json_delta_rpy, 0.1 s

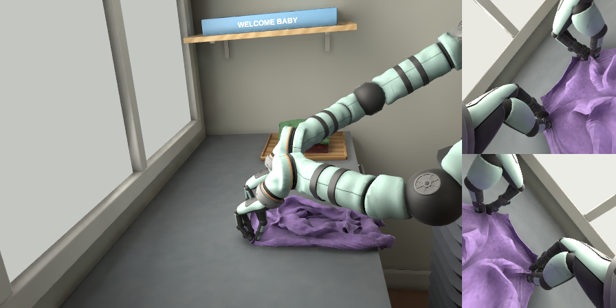R 629 -4 795, 3 1 -100, 98 18 3, 0, tips 11 25 104, 17 37 104, 3 36 104. L 626 135 795, 3 0 -100, -99 17 -3, 0, tips 12 -24 104, 17 -37 104, 6 -38 105. Base. Camera 461 967 1290, 21 -92 -32, -98 -20 -9

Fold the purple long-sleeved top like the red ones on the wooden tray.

{"left": {"position": {"x": 0.3, "y": 1.1, "z": 0.3}, "grip": 0.00}}
